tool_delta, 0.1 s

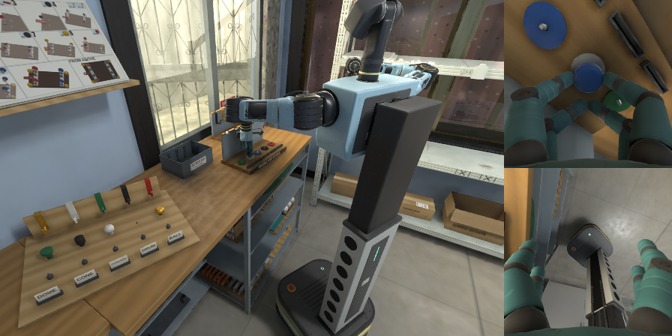R 479 405 1244, 0 100 0, 98 0 -20, 112, tips 19 -66 131, 19 66 131, -19 66 131, -19 -66 131. L -28 617 1175, 0 100 0, 16 0 -99, 30, tips 19 23 131, 19 -23 131, -19 -8 127, -19 8 127. Base. Camera 676, 0 52 86, 100 0 0

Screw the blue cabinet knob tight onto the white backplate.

R500500500500500500500i500500500m500500500r500500500 L503502501500500480509t500506500i500495500m500490501r500510501 B500500500
